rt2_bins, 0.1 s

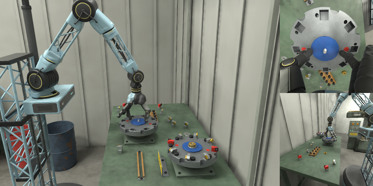R 620 -2 987, 2 2 -100, -91 41 -1, 87, tips 0 -56 176, 30 121 160, 0 53 178, -30 117 163. Base. Camera 631 -1371 1595, 0 95 -31, 100 -1 -3

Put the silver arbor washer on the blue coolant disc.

0 128 128 130 128 128 128 101 128 128 128 128 129 127 128 127 128 128 128 128 128 128 128
